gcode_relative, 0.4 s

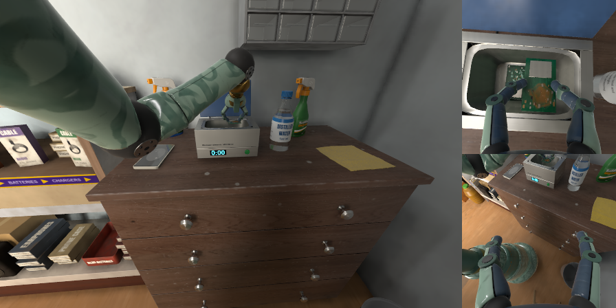R 341 -59 247, 12 76 -64, 98 -19 -4, 83, tips 0 -50 96, 0 49 97. L 471 369 111, 39 41 -83, 71 -70 -1, 27, tips 0 19 96, 0 -19 97. Camera 103 60 243, 67 58 -47, 66 -76 0

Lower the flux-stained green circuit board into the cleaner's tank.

T2 G91 G1 X0.8 Y0.9 Z-39.1 A-5.7 B5.1 C-0.2 S12.3
